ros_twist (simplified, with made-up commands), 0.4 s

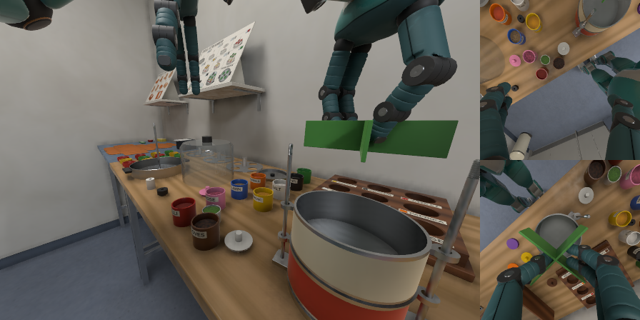R 393 104 223, -2 0 -100, 57 82 -1, 18, tips 0 -19 145, 12 16 147, -12 17 146. L 289 307 286, -1 1 -100, -57 -82 0, 126, tips 0 82 142, 12 -81 143, -12 -81 142. Base. Head 46 14. Camera 173 67 229, 68 70 -25, 72 -70 0

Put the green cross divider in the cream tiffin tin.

right_twist: {linear: {x: 0.001, y: 0.001, z: -0.128}, angular: {x: 0.00, y: 0.00, z: 0.00}}
right_gripper: {position: 0.003}
right_thumb: {thumb_x: 0.000, thumb_y: 0.000, thumb_z: 0.000}
right_index: {index_x: 0.000, index_y: 0.000, index_z: 0.000}
right_middle: {middle_x: 0.000, middle_y: 0.000, middle_z: 0.000}
left_twist: {linear: {x: 0.000, y: 0.000, z: 0.000}, angular: {x: 0.00, y: 0.00, z: 0.00}}
left_gripper: {position: 0.126}
left_thumb: {thumb_x: 0.000, thumb_y: 0.000, thumb_z: 0.000}
left_index: {index_x: 0.000, index_y: 0.000, index_z: 0.000}
left_middle: {middle_x: 0.000, middle_y: 0.000, middle_z: 0.000}
cmd_vel: {linear: {x: 0.000, y: 0.000}, angular: {z: 0.000}}
head: {pan: 0.00, tilt: 0.00}
